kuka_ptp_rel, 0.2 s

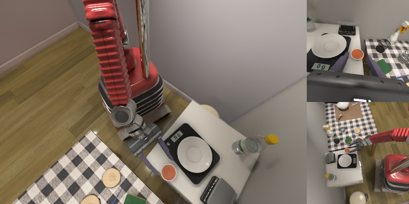R joints -70 18 121 103 23 57, 142 638 57, -12 76 -64, 99 16 0, 72. Camera 194 638 685, -24 -37 -90, -85 53 1

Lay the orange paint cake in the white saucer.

PTP_REL {A1 -0.54, A2 2.08, A3 -0.87, A4 3.41, A5 -0.04, A6 -3.25}
